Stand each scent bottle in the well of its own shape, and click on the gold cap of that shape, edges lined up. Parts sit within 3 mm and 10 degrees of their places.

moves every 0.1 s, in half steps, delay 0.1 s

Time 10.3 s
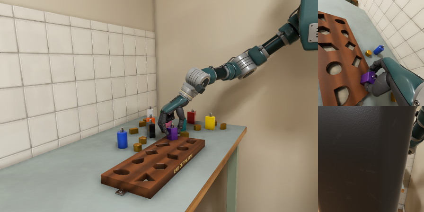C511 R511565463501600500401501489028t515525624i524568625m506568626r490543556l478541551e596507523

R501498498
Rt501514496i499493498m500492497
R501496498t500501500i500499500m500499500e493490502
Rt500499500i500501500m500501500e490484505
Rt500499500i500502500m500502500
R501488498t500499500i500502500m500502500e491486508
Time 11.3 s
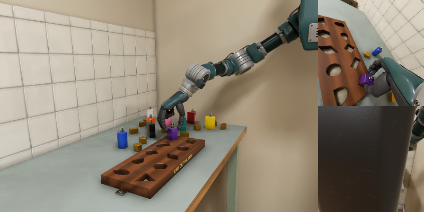C511 R511558463501600500401501489042t515518624i524575626m506576626r490542558l478541552e593501526

R500454500i500497500r500499505l501498505
R501476498r500499505l500500503
R501490498m500498500r500499505l500500503
Rr500500502l500500502
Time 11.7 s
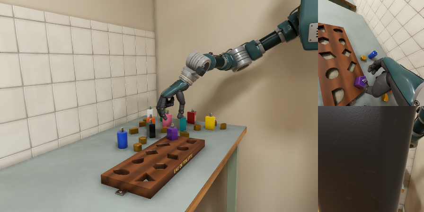C511 R511550463500600500401500489038t515520624i524573626m506574625r490541563l478540557e592498528

Rr500500502
Rl501500501
Rl501500501 B500502500
B500509501
B500520502
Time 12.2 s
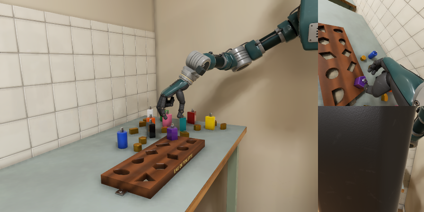C511 R511550463500600500401500489037t515520624i524573626m506573625r490540566l478540559e592498528

Rl500499501 B499531503
B499541503
B499548504
B499554504
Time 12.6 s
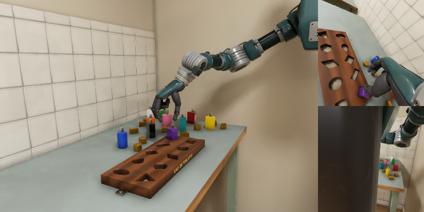C511 R505550452500600500401500488037t515520624i524573626m506573625r490540566l478539560e586498517

B498557505
B498559505
B499559505
B499557504
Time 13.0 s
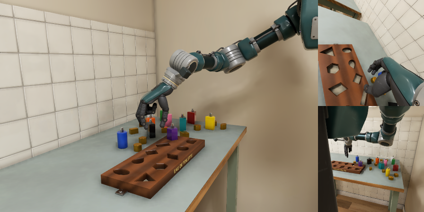C511 R493550429500600500401501487037t515520624i524573626m506573625r490540566l478539560e573498495

B499553504
B499548504
B499541503
B499532502
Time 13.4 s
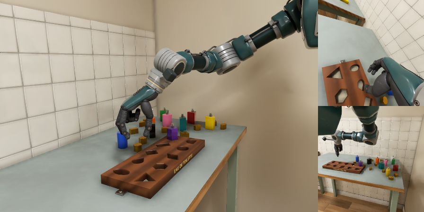C511 R482550407501600501401501486037t515520624i524573626m506573625r490540566l478539560e561498474

R505498504499500502500 B500522502
R505498504 B500512501
B503503500
B510499500
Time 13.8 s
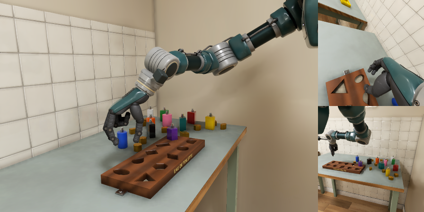C511 R477550397500600500401500485037t515520624i524573626m506573625r490540566l478539560e556498465

B521499500
B532500500
B540501500
B545501501
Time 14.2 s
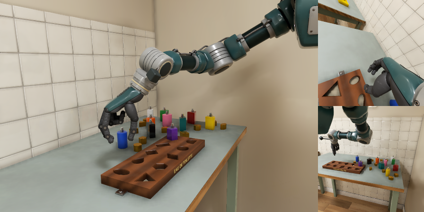C511 R471550401500600500401500485037t515520624i524573626m506573625r490540566l478539560e549498469

B546501501
B543500500
B538500500
B531500500
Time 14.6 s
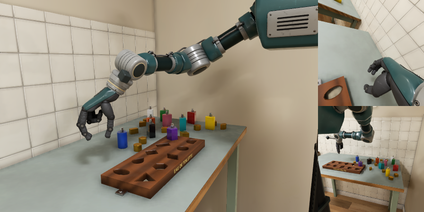C511 R453550410500600500401500485037t515520624i524573626m506573625r490540566l478539560e532498478

B521500500
B510500500
hold
hold
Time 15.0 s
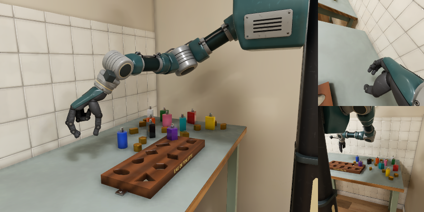C511 R444550415500600500401500485037t515520624i524573626m506573625r490540566l478539560e524498483

hold
hold
hold
hold
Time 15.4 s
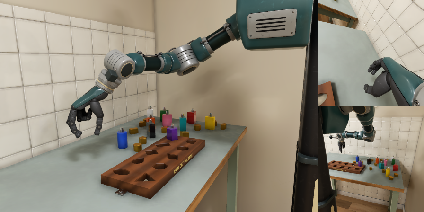C511 R445550415500600500401500485037t515520624i524573626m506573625r490540566l478539560e524498483

hold
hold
hold
hold
R511494515e501490520
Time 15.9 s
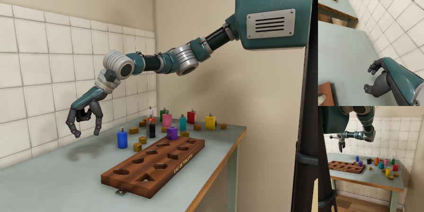C511 R445550415500600500401500485037t515520624i524573626m506573625r490540566l478539560e524498483

R524492537500498500500e512486547
R537492567500496500500e531492574
R551494587500494500500e549496590
R558494598500494500500e560494595
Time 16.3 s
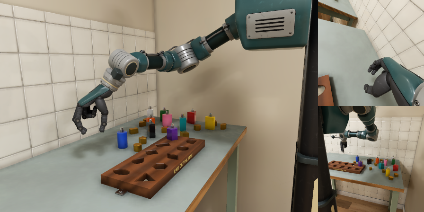C511 R449549422500600500401500484037t515520624i524573626m506573625r490540566l478539560e527497492

R558496598500492500500e567490593
R556500597500492500500e573486587
R556500597500490500500
R559500597500490497500
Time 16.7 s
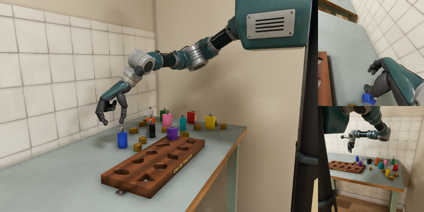C511 R461548444499600500402499478037t515520624i524573626m506573625r490540566l478539560e541495512

R558500598501490498500
R556500597500490500500
R558500595500492500500e583462557
R558504595501492498500
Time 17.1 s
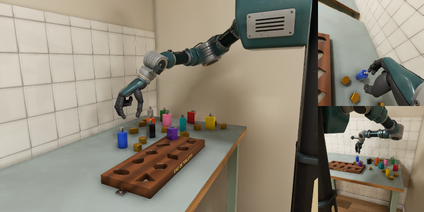C511 R475548468499600500404499470037t515520624i524573626m506573625r490540566l478539560e564488530

R555508595501492498500
R548516585500494500500
R540522569500496500500
R527526542
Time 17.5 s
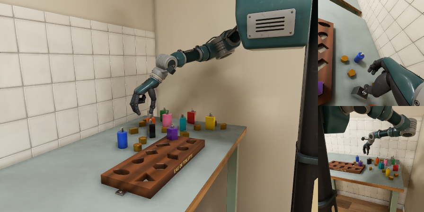C511 R485550485500600500406500466037t515520624i524573626m506573625r490540566l478539560e577483535

R513524519
hold
R501504498
hold
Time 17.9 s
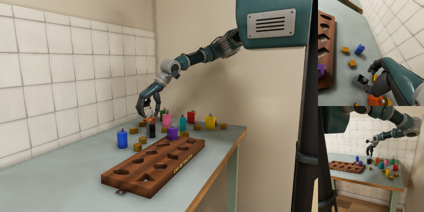C511 R488555492500600500406500465037t515520624i524573626m506573625r490540566l478539560e581483536

hold
Re504508498
R501500496e512528492
Re519546485
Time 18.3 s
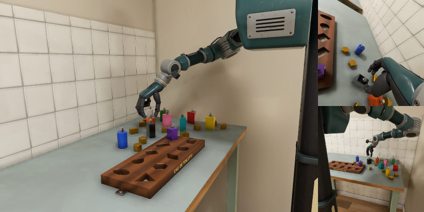C511 R488555492500600500406500465037t515520624i524573626m506573625r490540566l478539560e582483536

Re520554480
Re520554477
Re518556473
Re516556469
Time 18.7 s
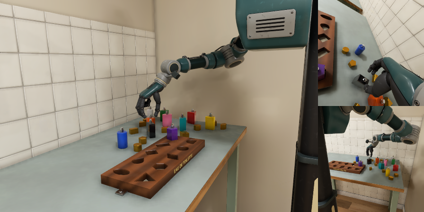C511 R488555492500600500406500465037t515520624i524573626m506573625r490540566l478539560e586497531

Re515558465
R503500497e513558461
Re511560457
Re508560451
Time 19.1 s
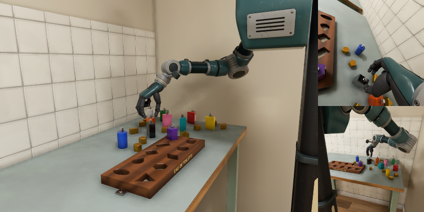C511 R488555492500600500406500465037t515520624i524573626m506573625r490540566l478539560e589506525

R500500497501498498500e503560444
R500500497e499558441
Re497558436
R501500496e494556431
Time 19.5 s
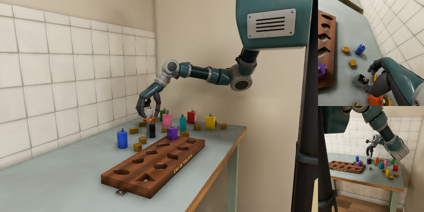C511 R488555492500600500406500465037t515520624i524573626m506573625r490540566l478539560e590519514

Re489552424
R501500496e483548422
Re484536436
R501500498
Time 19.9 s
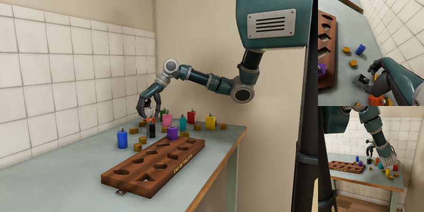C511 R488555492500600500406500465037t515520624i524573626m506573625r490540566l478539560e587530498

hold
hold
hold
R501516496
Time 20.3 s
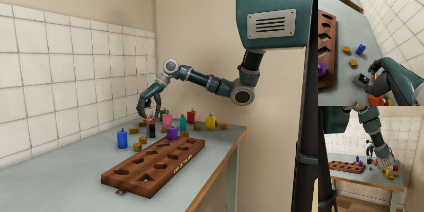C511 R488555492500600500406500465037t515520624i524573626m506573625r490540566l478539560e586532494

R501534496
R503548497
R503550500500502500500t500503500i500496500m500498500
R501540498t500508500i500491500m500492500
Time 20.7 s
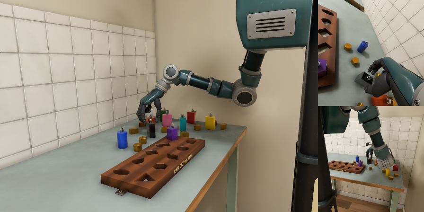C511 R488563492500600500406500465037t515521624i524573626m506573625r490540566l478539560e588533493

R500526497t500512500i500487500m500488500
Rt500512500i500488500m500488500
R503504497t500504499i499497499m500499499
Rt502515495i498494497m500496497r500500498l501501498
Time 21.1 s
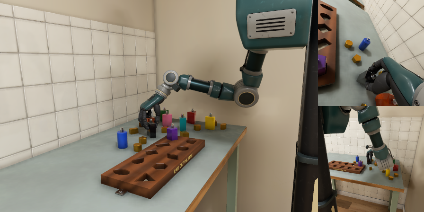C511 R488567492500600500406500466022t515527626i525563627m506564626r490540566l478539560e589533491

Rt503525490i497489495m500492495r500500497
Rt503527489i498486495m499489495l501500497
Rt503527490i498484495m499487495r500500497l501500497
Rr500500497
Rr500500497l500500498
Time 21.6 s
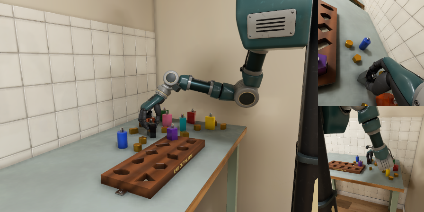C511 R488568492500600500406500466020t515529624i524564626m506565625r490540563l479539557e589534491

R501500498r500500497l500500498
hold
R501488498r500501497l500501498
R503466497
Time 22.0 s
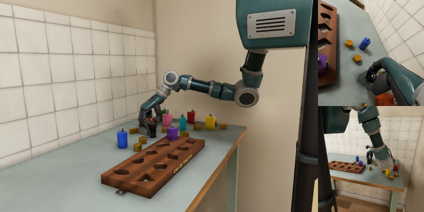C511 R488567492500600500406500466020t515529624i524564626m506564625r490540560l479539554e589534491

R502438489500488500500e487492515
R506420478500470500500t504528490r500501498l500501498
R507418464500454500500
R511432451500444500500
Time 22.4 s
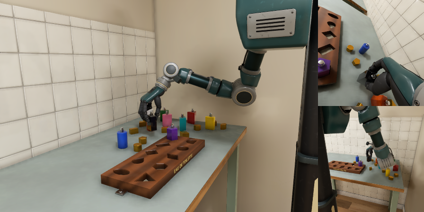C511 R489557490500600500410500457020t515529624i524564626m506564625r490541557l478541552e587532495

R514450441500440500500r499502499
R517466435500440500500
R517480432500440500500
R517488432498442499500e464494498
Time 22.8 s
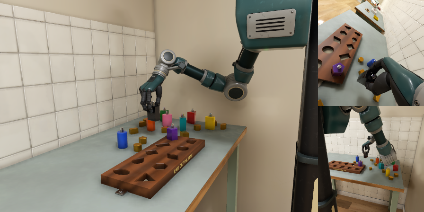C511 R492546479500600501435500424020t515529624i524564626m506564625r490543556l478541551e580527501

R517496432498442499500
R517500432498442499500
R518506431500442500500
R519510426500442500500e461490496
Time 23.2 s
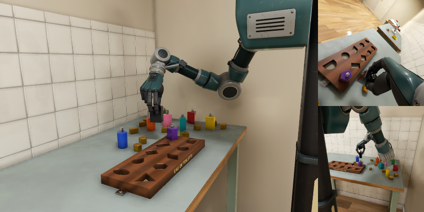C511 R496545465500600500474500404020t515529624i524564626m506564625r489543556l478541551e573526500

R519520429501444498500e463486503
R517534435501450498500e468492494
R514544451498462499500
R509546468498476499500
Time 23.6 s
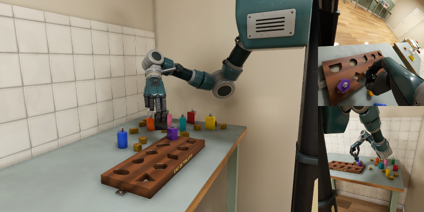C511 R500549451500600501514501401020t515529624i524564626m506564625r489543556l478541551e565524499

R506542484500488500500
R504532493
R501518498
hold
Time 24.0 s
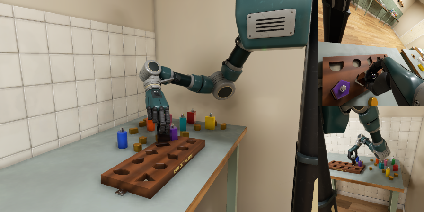C511 R501558447500600501526501403020t515529624i524564626m506564625r489543556l478541551e565526496

R500500497
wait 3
R501502496
R501508493498500499500
R501518493
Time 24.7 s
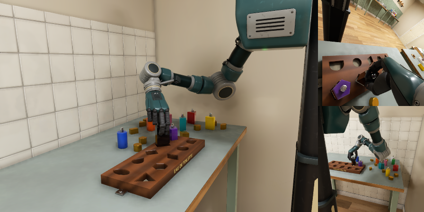C511 R501559447500600501526501403020t515529624i524564626m506564625r489543556l478541551e565526496

R501526496500500500500
R501526498
R501520498
R501510498
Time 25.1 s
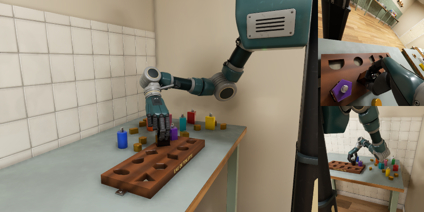C511 R501564446501600500526500403020t515529624i524564626m506564625r489543556l478541551e566527495

hold
hold
R500500497t503521493i498488496m500491496
Rt501507498i499496499m500497499
R500498497t500499500i500501500m500501500
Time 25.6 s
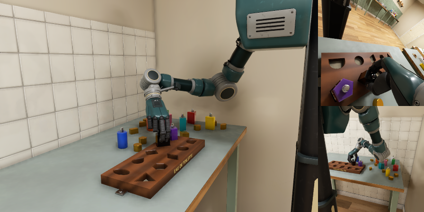C511 R501565447501600500526500403021t515528624i524564626m506564625r489543556l478541551e566527495

R500496497t500499500
R500478497t500499500i500502500m500502500
R501458498t500499500i500502500m500502500
R502432510t500495500i500507500m500506500r500499501l500499501
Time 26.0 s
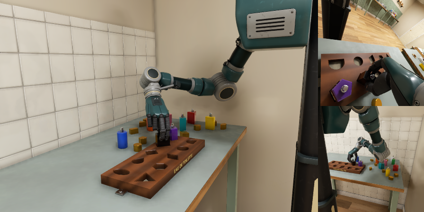C511 R501562446500600500526500403025t515526624i524566626m506566625r489543556l478541551e566527495

R503422527t500498500i500504500m500503500r500499502l501498502e486468544
R506444561500502500500t500494500i500507499m500507500r500498506l501498505e503462561
R508478594500504500500m500504500r500500504
R510496610500504500500r500499503
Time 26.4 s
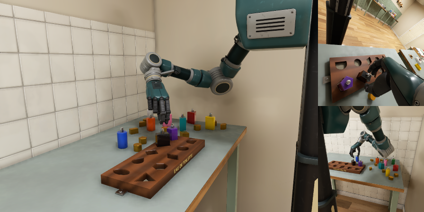C511 R502550456500600500525500403036t515522624i524573625m506573625r490541560l478539554e565521503

R511498613500504500500i500501500r500500502l500500502e532464554
R509498611500504500500r500500502e531456559
R508500610500506500500r500500502l501500502e528458551
R508500610500506500500r500500502l501500502
